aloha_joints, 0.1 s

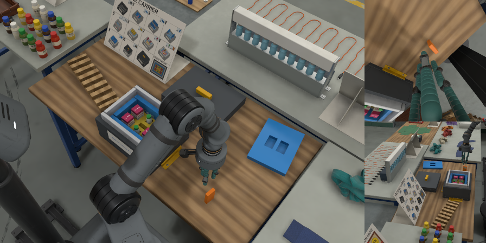R joints -67 76 43 112 -7 29 -9, 468 87 129, 0 1 -100, -15 -99 -1, 31. Torso joints 815. Base. Camera -89 -248 1345, 45 38 -81, 65 -76 2
[-1.162, 1.330, 0.742, 1.962, -0.114, 0.508, -0.163, 0.24, 0.815, 0.000, 0.000, 0.000]

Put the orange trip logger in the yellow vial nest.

[-1.145, 1.391, 0.789, 1.998, -0.093, 0.410, -0.212, 0.24, 0.815, 0.000, 0.000, 0.000]
